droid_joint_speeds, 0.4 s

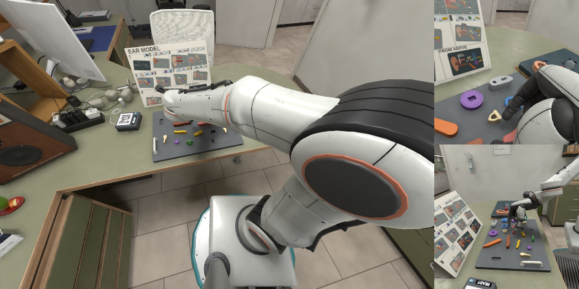R joints -43 -2 123 -69 55 112, 536 262 80, 28 25 -93, 74 -67 4, 22, tips 22 35 176, 22 96 178, 9 61 105, -14 58 94, -30 56 85. Torso joints 297. Camera 12 157 602, 56 0 -83, 0 -100 0

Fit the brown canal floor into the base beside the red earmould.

[0.08, 0.03, -0.10, 0.32, -0.30, -0.83, 0.84, 0.000, 0.000, 0.000, 0.000, 0.000, 0.000, 0.000, 0.000, 0.000, -0.002, 0.000, 0.002, 0.000, 0.000, 0.000, 0.000]
